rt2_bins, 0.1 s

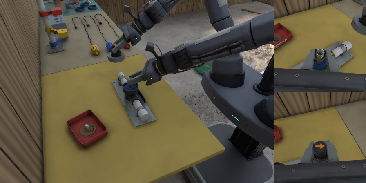R 571 -327 166, 79 -14 -60, -18 -98 0, 27. L 557 -160 107, 67 -49 -56, -59 -80 0, 25. Base. Camera 746 397 544, -27 -71 -65, -93 37 -2

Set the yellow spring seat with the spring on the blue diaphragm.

0 128 128 128 128 128 128 213 128 128 126 128 128 128 216 128 128 128
